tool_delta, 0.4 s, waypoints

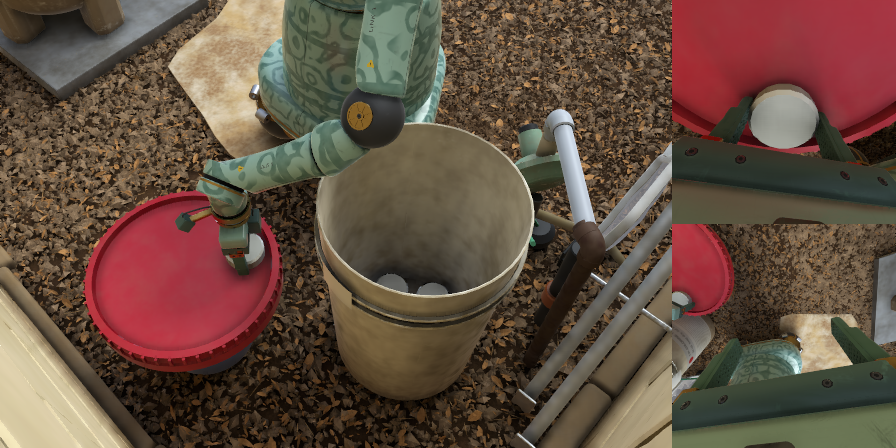R -467 627 991, -1 100 0, -71 -1 71, 110. L -199 1042 659, 2 100 0, -6 0 100, 75. Camera 1326, -2 82 57, 100 2 0

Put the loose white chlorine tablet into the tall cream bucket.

R500500500500500500500 L487480343504500529494
